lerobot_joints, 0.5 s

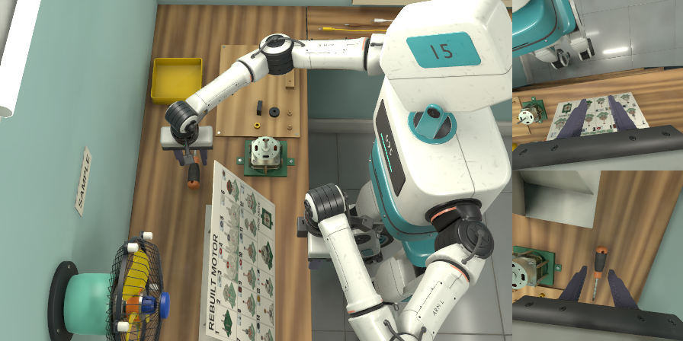R joints 77 22 -74 59 -110 97 -48, 588 -206 76, -2 -9 -100, 99 -13 -1, 51. L joints 109 47 -79 121 -66 104 -111, 339 176 283, 0 0 -100, 16 99 0, 51. Torso joints 371. Base. Camera 526 628 1578, -6 -46 -89, -99 14 -1
{"right_j1.pos": 76.5, "right_j2.pos": 22.1, "right_j3.pos": -73.7, "right_j4.pos": 59.4, "right_j5.pos": -109.8, "right_j6.pos": 97.0, "right_j7.pos": -47.6, "right_grip.pos": 40, "left_j1.pos": 108.6, "left_j2.pos": 47.4, "left_j3.pos": -79.0, "left_j4.pos": 121.3, "left_j5.pos": -65.8, "left_j6.pos": 103.7, "left_j7.pos": -111.4, "left_grip.pos": 40, "t1.pos": 370.7, "forward.pos": 0.0, "left.pos": 0.0, "turn_left.pos": 0.0}

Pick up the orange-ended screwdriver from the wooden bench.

{"right_j1.pos": 76.0, "right_j2.pos": 15.0, "right_j3.pos": -74.9, "right_j4.pos": 51.3, "right_j5.pos": -111.1, "right_j6.pos": 94.0, "right_j7.pos": -47.4, "right_grip.pos": 40, "left_j1.pos": 108.6, "left_j2.pos": 47.5, "left_j3.pos": -79.0, "left_j4.pos": 121.3, "left_j5.pos": -65.8, "left_j6.pos": 103.7, "left_j7.pos": -111.4, "left_grip.pos": 40, "t1.pos": 370.7, "forward.pos": -0.1, "left.pos": 0.0, "turn_left.pos": 0.0}
